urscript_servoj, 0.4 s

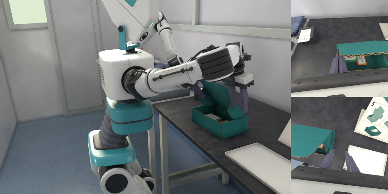R joints 126 55 -117 111 -78 73 39, 480 -242 173, 25 10 -96, 22 -97 -4, 44. L joints 133 2 -121 121 -100 67 131, 448 34 141, 63 12 -77, 23 -97 3, 2. Torso joints 301. Base. Camera -151 -1085 575, 24 92 -32, 96 -27 -5
servoj([2.2022, 0.9650, -2.0370, 1.9340, -1.3608, 1.2804, 0.6810]) # right
rq_move(168) # right
servoj([2.3179, 0.0416, -2.1186, 2.1075, -1.7440, 1.1775, 2.2789]) # left
rq_move(252) # left
set_torso([0.301])
set_base([0.000, 0.000, 0.0000])

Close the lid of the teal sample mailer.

servoj([2.0431, 0.6753, -1.9569, 1.3523, -1.1281, 1.4316, 0.2770]) # right
rq_move(108) # right
servoj([2.2483, -0.1634, -2.1923, 2.1895, -1.9751, 1.3179, 2.5925]) # left
rq_move(255) # left
set_torso([0.302])
set_base([0.000, 0.000, -0.0004])
